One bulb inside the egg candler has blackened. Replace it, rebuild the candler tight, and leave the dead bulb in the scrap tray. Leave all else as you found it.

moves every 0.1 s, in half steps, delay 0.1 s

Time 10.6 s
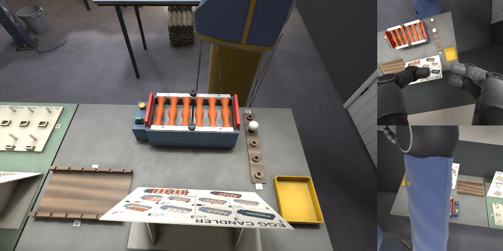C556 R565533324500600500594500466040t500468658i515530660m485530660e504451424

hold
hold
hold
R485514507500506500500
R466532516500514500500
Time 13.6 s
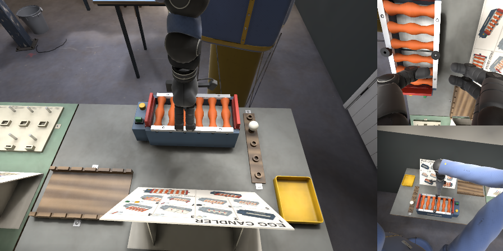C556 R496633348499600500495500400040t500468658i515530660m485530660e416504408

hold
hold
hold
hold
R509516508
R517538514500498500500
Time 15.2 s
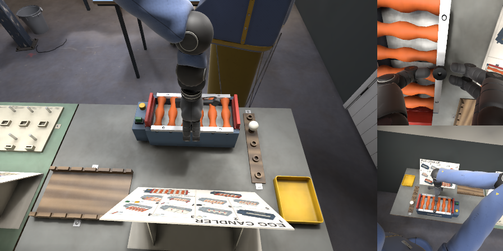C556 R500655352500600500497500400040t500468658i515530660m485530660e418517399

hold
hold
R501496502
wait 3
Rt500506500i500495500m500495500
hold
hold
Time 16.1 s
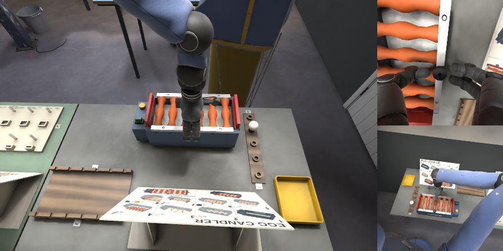C556 R500655352500600500497500400032t500472658i515527660m485527660e418517399

Rt500502500i500495500m500495500
Rt500497500
Ri500496500m500496500
Ri500495500m500495500
hold
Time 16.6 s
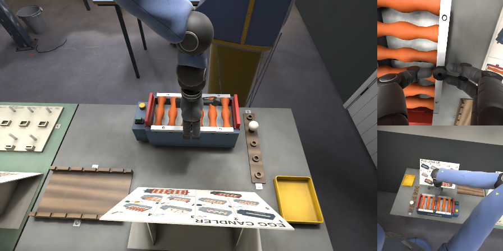C556 R500655352500600500497500400028t500471658i515521660m485521660e418517399

Ri500496500m500496500
Ri500495500m500495500
Rt500503500i500500501m500500501
Rt500506499i500499499m500499499
Rt500510497i500496497m500496497
Rt500512495i500492495m500492495
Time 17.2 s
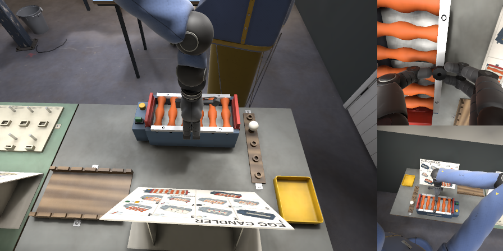C556 R500655352500600500497500400021t500474658i515518660m485518660e418517399

R501498502500480500500i500491495m500491495
R501496502500440500500t500512495i500490496m500489496e503490503
R501496502500414500500m500490496e507480505
R501496502500408500500
R501496502500406500500i500490496e508480503
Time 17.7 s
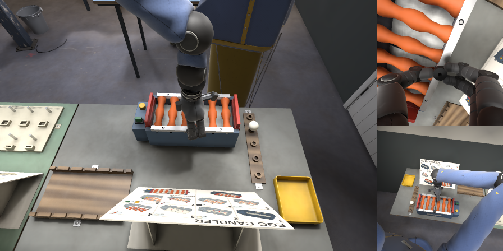C556 R500655352500600500543500410018t500476658i515517660m485517660e420514399

R501496502500406500500
R501496502500406500500e513478502
R501498502500406500500
R501498502500406500500e514478501
R501496502500406500500
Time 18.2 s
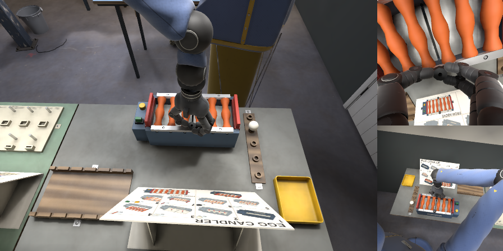C556 R500655352500600500599500486018t500476658i515517660m485517660e424507400

R501496502500406500500e517480501
R501498502500406500500
R503496500500406500500e520476501
R501496502500408500500
R503496500500408500500e518480500
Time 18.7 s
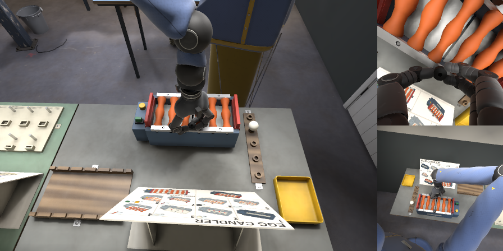C556 R500655352500600500578500563018t500476658i515517660m485517660e429500400

R501496502500406500500
R501496502500406500500e520480501
R501496502500408500500
R503496500499406498500e523478502
R501496502499406498500
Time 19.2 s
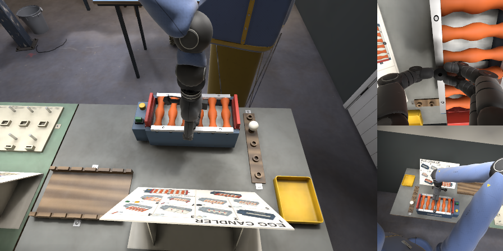C556 R500655352500600501491499600018t500476658i515517660m485517660e436494400

R503496503498404501500
R503496503500402500500e527478501
R501496502500402500500
R501496502499402498500e528480502
R503496503499402498500
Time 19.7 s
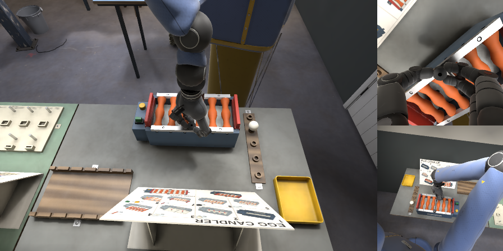C556 R500655352500600500414500552018t500476658i515517660m485516660e444487401

R503496503500402500500
R501496502500402500500e531482499
R501496502500402500500
R503496503500402500500e531482499
R501496502500428500500
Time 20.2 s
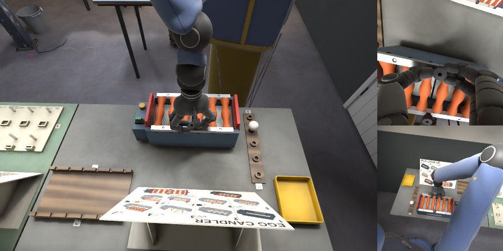C556 R500655352500600500405500470018t500476658i515517660m485516660e453481401

R501496502500468500500
hold
hold
Rt500508496i500493497m500493497e485510497
R503496503500504500500t500502499i500498499m500498499e473516499
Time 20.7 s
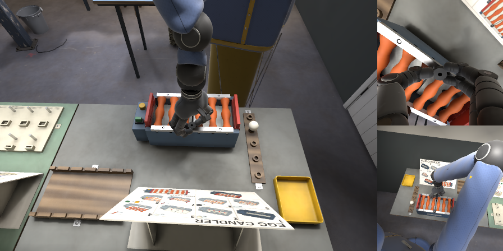C556 R500655352500600500415500448018t500476658i515517660m485516660e453481401

R501496502500506500500t500499500i500501500m500501500e469520498
R503496503500508500500t500498500i500502500m500502500e468522496
R503498503500514500500t500497500i500503500m500503500e459530496
R504498502500524500500t500496500i500505500m500505500e441546496
R504498502500552500500t500494500i500511500m500509500e406582492
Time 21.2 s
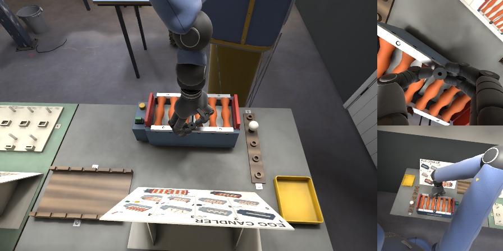C556 R500655352500600500409500459026t500472659i515521661m485520660e442488401

R503498500500580500500t500498500i500509500e404590493
R500500500498592501500i500505500
R504498502498596501500t500502500
R508496501500594500500
R506498500501594502500e482526494
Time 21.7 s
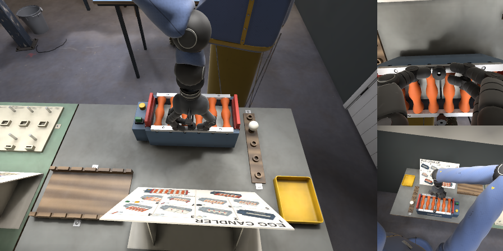C556 R500655352501600500406501533036t500470658i515529661m485528660e426503400

R501498502501594502500
R501498502500592500500
R501498502500592500500e480526499
R501498502501594502500
R504498502500594503500e486524496
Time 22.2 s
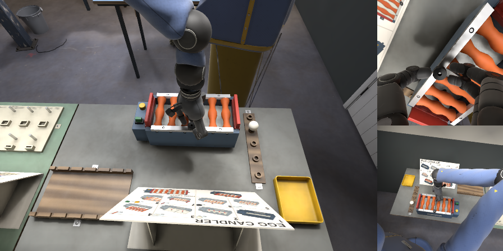C556 R500655352501600500467500594035t500471658i515529661m485528660e422509400

R504500502498594501500
R504498502500594500500e483526499
R501498502500594500500
R503496500500592500500e486526499
R501498502501592502500
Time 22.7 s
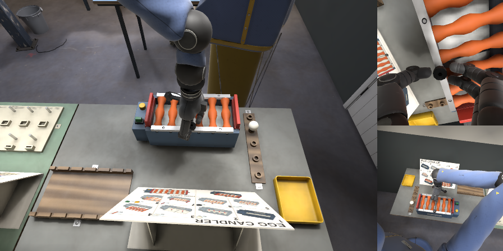C556 R500655352500600500561500579035t500471658i515529661m485528660e418516400

R503498500500594500500e490524498
R504498502500594500500
R504498502500594500500
R503498500500594500500e490524498
R501498502501594502500
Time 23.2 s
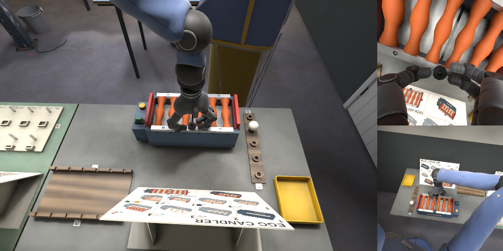C556 R500655352501600500600499500035t500471658i515529661m485528660e415522399

R504498502500592500500e494514500
R501498502500590500500e498504501
R501496502500588500500
R501498502500588500500e492518499
R501500502500590500500
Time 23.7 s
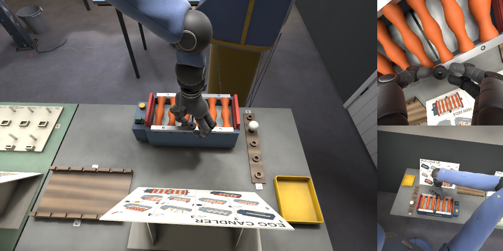C556 R500655352500600500565500424035t500471658i515529661m485528660e413524399

R504496502500592500500
R504498502501594502500e493522498
R503498500501582502500
R503498500500544500500
R503498503500512500500
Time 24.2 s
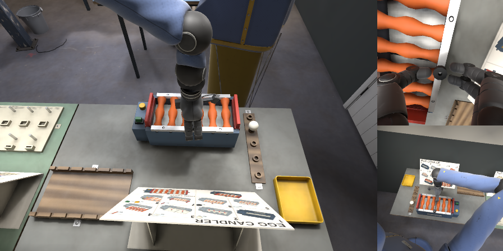C556 R500655352500600500497500400035t500471658i515529661m485528660e411529399

hold
R503498500498500501500
hold
hold
Rt500505500i500494499m500494499
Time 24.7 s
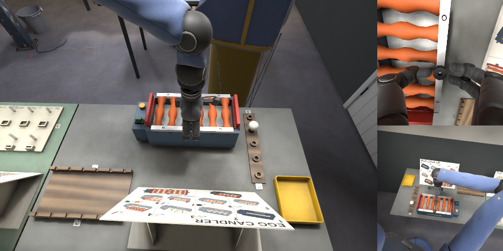C556 R500655352500600500496500400035t500471658i515529661m485528660e412529399

hold
Rt500504500i500494500m500495500
Rt500503500i500495500m500495500
Rt500497500i500495500m500495500
Ri500495500m500495500
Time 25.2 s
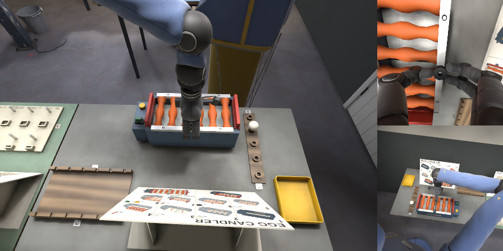C556 R500655352500600500496500400023t500474659i515520660m485519660e412529399

Ri500495500m500495500
Ri500500499m500495500
Rt500503500i500499500m500499500
Rt500508498i500496498m500497498
Rt500512495i500492496m500494496
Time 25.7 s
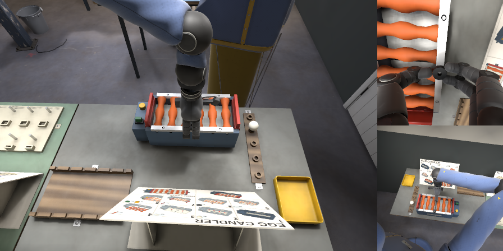C556 R500655352500600500497500400020t500475658i515518660m485516660e412529399

Ri500492496m500493496
R504496502500488500500t500508497i500492497m500492497
R504496502500452500500e501490502
R503496500500420500500m500493497
R503496503500408500500t500509496i500492497m500492497e505482503
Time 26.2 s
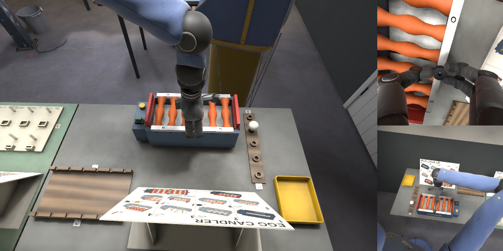C556 R500655352500600500530500405017t500477658i515516660m485515660e412527399

R503496503500408500500t500511495i500490496m500491496
R501496502500406500500t500512494i500490495m500490495e507482502
R501496502500406500500
R503496503500408500500e508482501
R503496503500408500500
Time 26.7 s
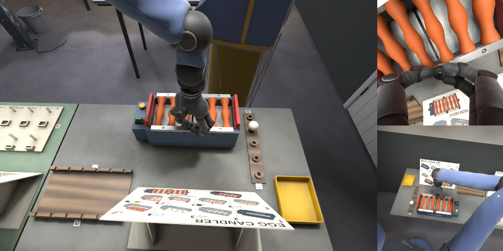C556 R500655352500600500596500472016t500477658i515516660m485515660e415521399

R501496502500406500500e510482502
R501496502500406500500
R503496503498406501500e511480501
R501496502500408500500
R501496502500408500500e511480501
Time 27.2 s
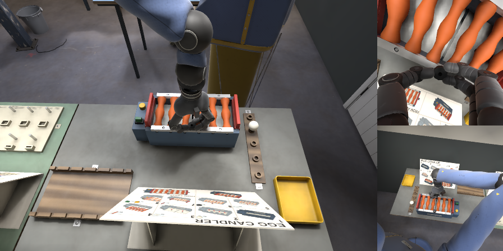C556 R500655352500600501582499558016t500477658i515516660m485515660e418516399

R501496502500406500500
R501498502500406500500e514480501
R501496502500408500500
R501496502499408498500
R501496502499406498500e511480504
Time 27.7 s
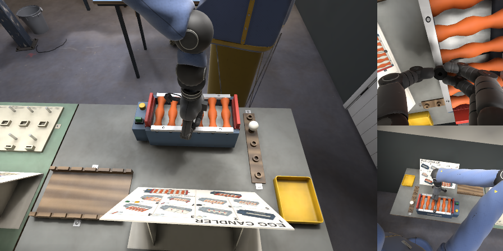C556 R500655352501600500505500600016t500477658i515516660m485515660e422510400

R501496502498406501500
R501496502498408501500
R501496502500408500500e513480502
R501498502500406500500
R501496502500406500500e515478503
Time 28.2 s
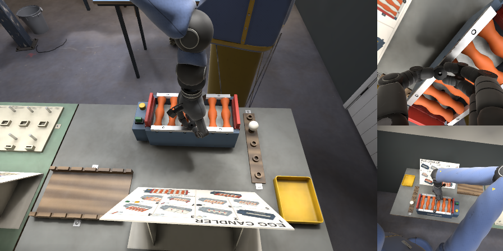C556 R500655352500600500425500566016t500477658i515516660m485515660e427503400

R501496502500408500500
R501496502500406500500e517480501
R501496502500406500500
R501496502500408500500e518480503
R501496502500408497500
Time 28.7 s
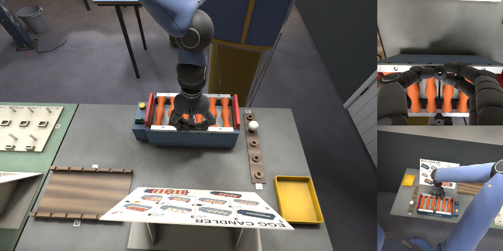C556 R500654352500600500400500492016t500477658i515516660m485515660e433496400

R503496500500410500500e520480501
R501496502500438500500
R503496500500476500500
hold
Rt500509496i500492497m500493497
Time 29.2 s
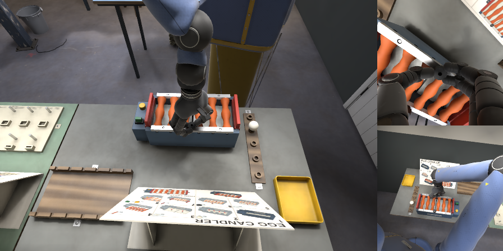C556 R500654352500600500414500449016t500477658i515516660m485515660e436493401

Rt500507497i500494497m500495497
Rt500503499i500497499m500498499
R501498502500502500500t500500499i500500499m500500499e482518497
R501498502500504500500t500498500i500502500m500501500e472528498
R503498500500504500500t500497500i500503500m500503500e475528498
R504498502500510500500t500497500i500504500m500504500e470534496
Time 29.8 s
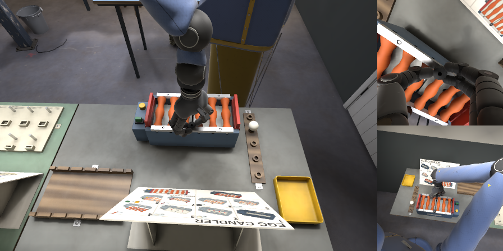C556 R500654352500600500413500451022t500474659i515519660m485518660e432497401

R504498502500522500500t500492502i500511500m500512500e462544496
R501498502500548500500t500495500i500509500m500512500
R501498502500576500500t500499499m500507500
R504498502500590500500t500502499i500502500
R504500502501592502500
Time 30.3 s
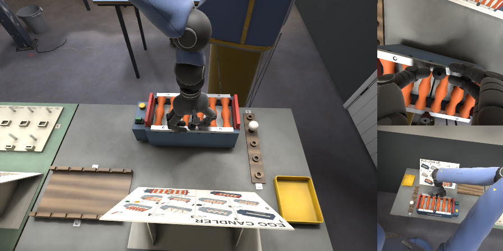C556 R500654352501600500400501503036t500470658i515528660m485529660e424506400

R504498502501594502500
R504498502498594501500e485524497
R501498502498594501500
R503496500500594500500
R503498500500594500500e487524498
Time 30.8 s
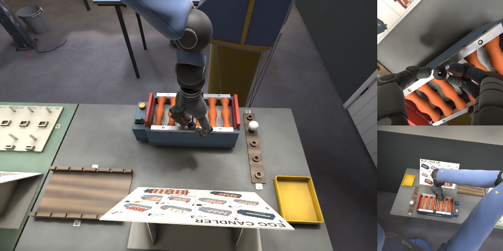C556 R500654352501600500441500580036t500470659i515528660m485529660e419513400

R504498502501592502500
R504498502501592502500
R501498502500594500500e484526500
R501498502500594500500
R503498503500594500500
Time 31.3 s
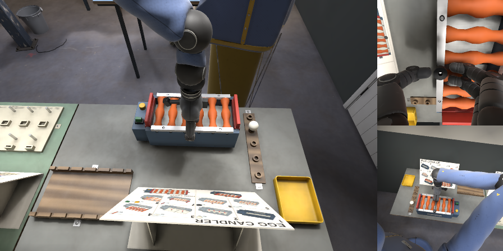C556 R500654352500600500526500597036t500470659i515528660m485529660e416519400

R504498502500594500500e490524498
R503498500501592502500
R503498500501588502500e495518497
R501498502500586500500e498502501
R501498502498588501500
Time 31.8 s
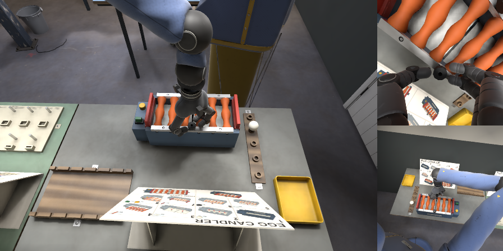C556 R500654352500600500594500534036t500470659i515528660m485529660e414522399

R504498502498592501500e492518499
R504498502500594500500
R503496500500594500500e489522499
R501498502500594500500
R503498503500592500500e492522499
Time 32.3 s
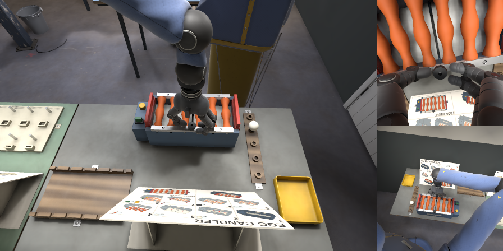C556 R500655352500600500585500447036t500470659i515528660m485529660e412527399

R504498502500592500500
R503496500500594500500e492522499
R503498500500594500500
R503498500500594500500e490522501
R501500502500586500500
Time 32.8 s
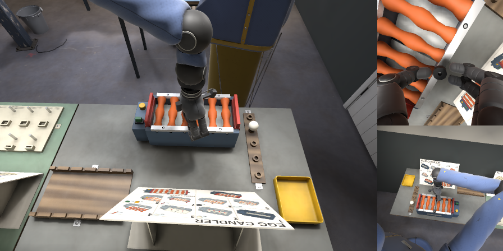C556 R500654352500600500512500401036t500470659i515528660m485529660e410532399

R504498502500552500500
R503498503500518500500
R501498502
hold
Rt500505500i500496500m500496500
Rt500506500i500495500m500495500
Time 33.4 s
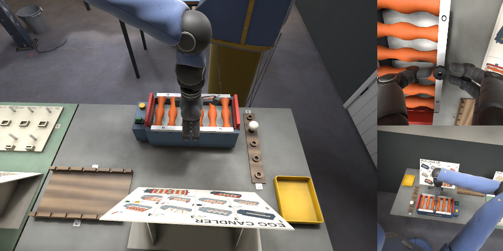C556 R500654352500600500496500400034t500471659i515527660m485528660e409534399

Ri500495500m500495500
Ri500495500m500495500
Rt500497500i500495500m500495500
Ri500495500m500495500
Ri500495500m500495500
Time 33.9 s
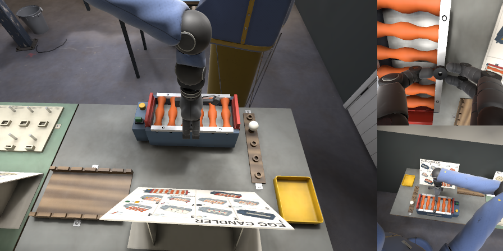C556 R500654352500600500496500400024t500474659i515520660m485520660e409534399

Ri500495500m500495500
Ri500499500m500498500
Rt500505499i500498499m500498499
Rt500509497i500495497m500495497
Rt500513494i500492495m500492495
R503496503500494500500i500491495m500491495
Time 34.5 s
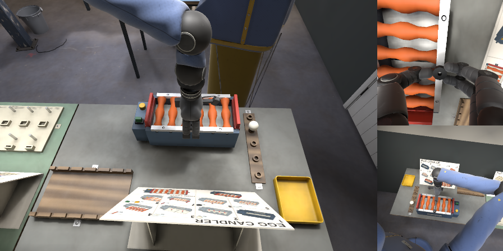C556 R500655352500600500496500400018t500476658i515517660m485517660e409534399

R504496502500460500500t500509497i500492497m500492497e501492502
R503496500500424500500t500508497
R503496500500408500500e504484502
R503496500500406500500t500510496i500490496m500491496
R503496503498408501500t500512494i500489495m500490495e507480502
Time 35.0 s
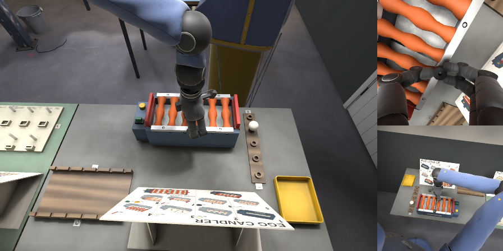C556 R500654352501600500559500419017t500477658i515516660m485516660e411530399

R503496503498408501500
R504496502500406500500e507482502
R501496502500406500500
R503496503500406500500e504486502
R501496502500406500500
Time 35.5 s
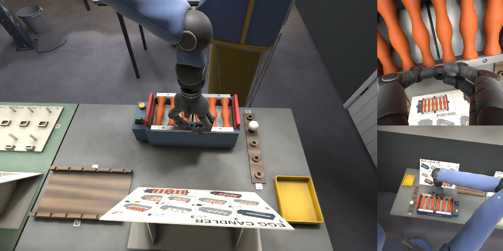C556 R500654352500600500600500495016t500477658i515516660m485516660e413525399

R501496502500406500500e507482502
R501496502500408500500
R501496502498408501500e511478501
R501496502498406501500
R501496502500406500500e508480503
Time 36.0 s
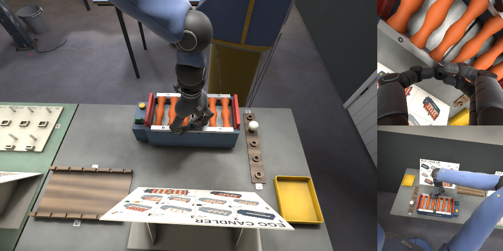C556 R500654352500600500566500576016t500477658i515516660m485516660e416519399

R501496502500408500500
R501496502500408500500e510480502
R501496502500406500500
R501496502500406500500
R501496502499406498500e510480505
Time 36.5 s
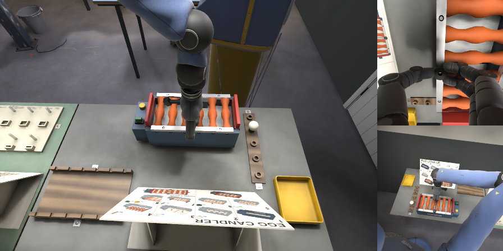C556 R500654352500600500482500598016t500477658i515516660m485516660e420513399

R501496502499406498500
R501496502500408500500
R501496502500408500500e514480501
R501496502500406500500
R501496502500406500500e513480502
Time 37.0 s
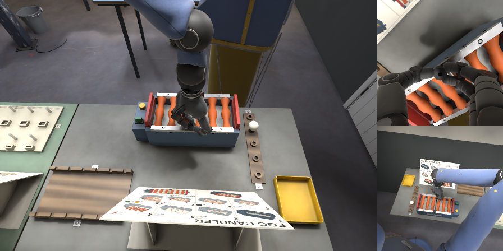C556 R500654352500600500416500555016t500477658i515516660m485516660e424506400

R501496502499406498500
R501496502499408498500e515480503
R501496502500408500500
R503496500500406500500
R503496500500430500500e513486502
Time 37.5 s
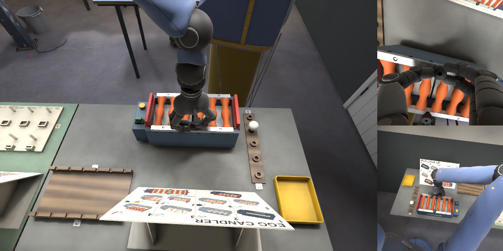C556 R500654352500600500408500460016t500477658i515516660m485516660e429500400

R501496502500470500500
hold
hold
Rt500508496i500493496m500494497e487514498
R503498500500504500500t500502499i500498499m500498499e479524497
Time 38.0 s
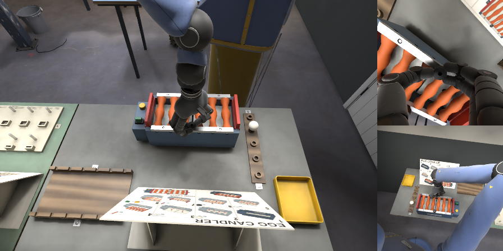C556 R500654352500600500415500448016t500477658i515516660m485516660e430499400

R503498500500506500500t500499500i500501500m500501500e479526497
R503496500500506500500t500498500i500502500m500502500e480524499
R504498502500512500500t500497500i500503500m500503500e483522499
R504498502500526500500t500496500i500505500m500505500
R501498502500554500500t500493500i500512500m500512500
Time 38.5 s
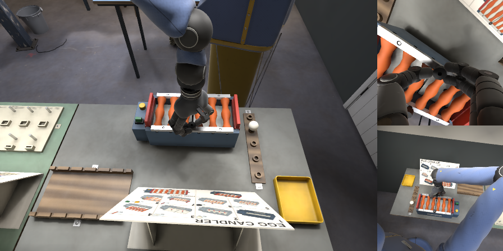C556 R500654352500600500410500456023t500473658i515519660m485519660e425504400

R501498502500580500500t500497500i500510500m500509500e480524499
R503498503500592500500i500506500
R504498502500594500500t500501500i500501500
R504498502501594502500t500501500e486524496
R503498500501594502500
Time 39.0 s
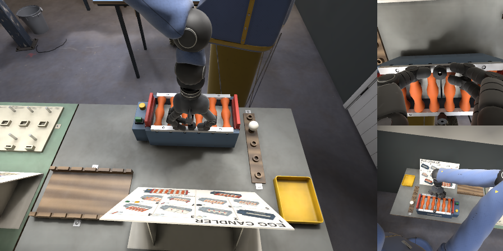C556 R500654352501600500406501533036t500470658i515528660m485528660e421511400

R504498502498592501500
R501498502498592501500e486524499
R503496500500594500500
R504498502500594500500e487524498
R504498502500594500500
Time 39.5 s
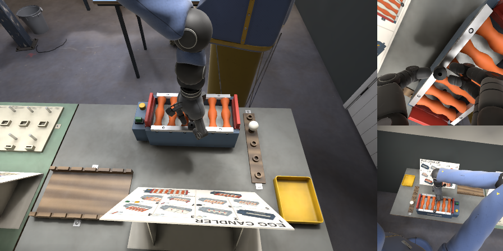C556 R500654352501600500476500597036t500470658i515528660m485528660e417517400

R501498502501594502500
R501498502501592502500e490524498
R503498500500594500500
R504498502500594500500e487522500
R501498502500590500500e500502500
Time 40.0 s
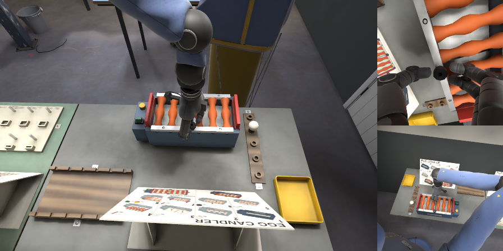C556 R500654352501600500554500584036t500470658i515528660m485528660e414523399

R503498500500588500500
R504498502501588502500e493514498
R501498502501590502500
R503496500500592500500e490520501
R501498502500592500500
